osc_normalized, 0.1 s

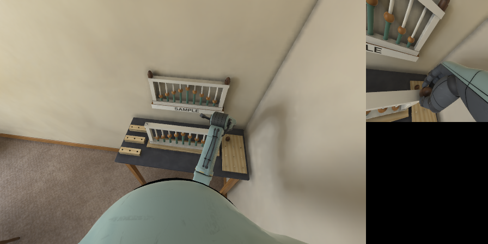R 567 -318 1056, 0 0 -100, 61 -79 0, 23, tips 20 35 148, 31 77 150, 8 77 149, -14 52 68. Base. Head -9 53. Camera 104 -12 1803, 60 -10 -79, -16 -99 0

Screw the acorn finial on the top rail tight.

[-0.005, 0.001, 0.005, 0.001, -0.003, -0.225, 0.86, 0.000, 0.000, 0.000, 0.000, 0.000, 0.000, 0.000, 0.000, 0.000, 0.000, 0.000, 0.000, 0.000, 0.000, 0.000, 0.000, 0.000]
